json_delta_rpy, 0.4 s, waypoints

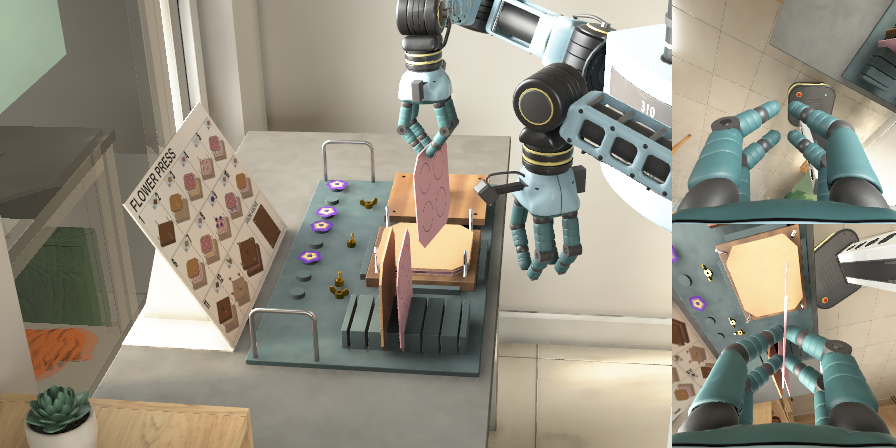R 363 -241 263, -1 10 -99, -80 59 7, 0, tips 19 -5 131, 19 8 131, -19 7 131, -19 -7 130. L 391 260 316, 0 0 -100, 0 -100 0, 8, tips 19 12 131, 19 -12 131, -19 -12 131, -19 12 131. Base. Camera 931 1372 1028, -21 -86 -47, -96 27 -5

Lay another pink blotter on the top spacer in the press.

{"right": {"position": {"x": -10.3, "y": -37.2, "z": -16.7}, "rotation": {"roll": 12.4, "pitch": 10.3, "yaw": -33.1}, "thumb": {"thumb_x": 0.0, "thumb_y": 7.3, "thumb_z": -3.2}, "index": {"index_x": 0.0, "index_y": -9.5, "index_z": -4.3}, "middle": {"middle_x": 0.0, "middle_y": -9.7, "middle_z": -4.4}, "ring": {"ring_x": 0.0, "ring_y": 8.3, "ring_z": -3.7}}, "left": {"position": {"x": 0.4, "y": 0.3, "z": -0.2}, "rotation": {"roll": 0.1, "pitch": 0.0, "yaw": 0.0}, "thumb": {"thumb_x": 0.0, "thumb_y": -0.1, "thumb_z": 0.0}, "index": {"index_x": 0.0, "index_y": -0.4, "index_z": 0.1}, "middle": {"middle_x": 0.0, "middle_y": -0.1, "middle_z": 0.5}, "ring": {"ring_x": 0.0, "ring_y": -0.4, "ring_z": 0.3}}}
